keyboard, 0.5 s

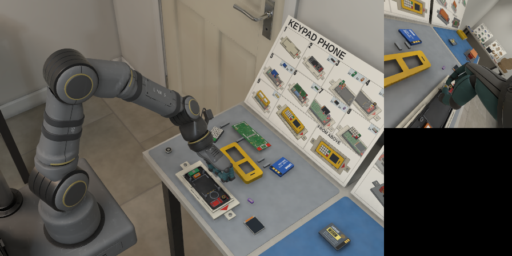R 47 947 747, 2 100 3, 72 0 -69, 3, tips 15 27 91, 16 48 92, 6 37 55. Base. Camera 1843, -2 71 70, 100 3 0

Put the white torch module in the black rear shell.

> a7 f9 s27 e7 x3
